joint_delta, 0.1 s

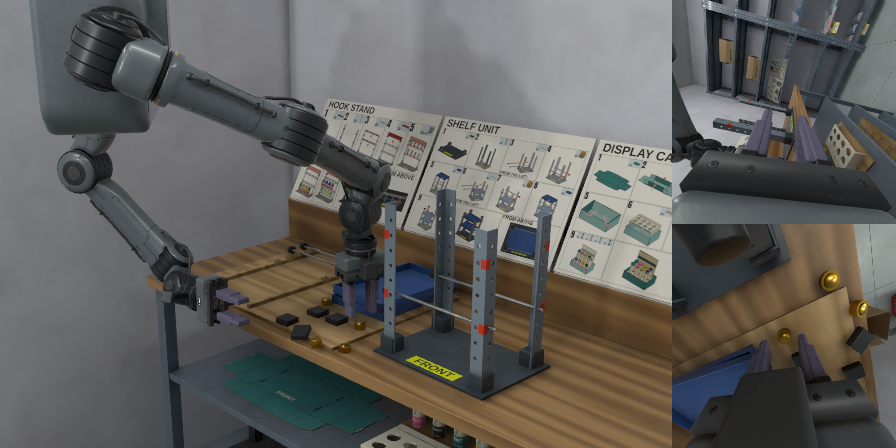R joints 65 -5 -104 49 -64 -11 -147, 480 25 54, 0 0 -100, -93 -37 0, 40. L joints -30 10 -19 82 -40 34 68, 232 -15 77, 60 -80 4, -2 -6 -100, 34. Torso joints 634. Base. Camera 254 -1700 754, 10 95 -28, 99 -10 -1

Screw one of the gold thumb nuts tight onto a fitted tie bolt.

R486484488461517509482500 B500500500
